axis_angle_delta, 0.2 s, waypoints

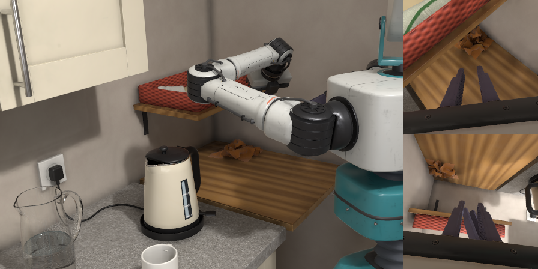R 496 -7 253, 65 56 -52, -65 76 0, 29. L 604 90 248, 60 -2 -80, -3 -100 0, 29. Base. Camera -736 741 672, 90 -30 -33, -33 -94 -4

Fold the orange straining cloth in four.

right position: -0.1 -1.4 -3.2; rotation: -0.62 0.78 0.04 1.1
left position: 0.7 -0.5 -4.4; rotation: -0.09 -0.88 -0.46 0.7
base: 0.0 0.0 0.0
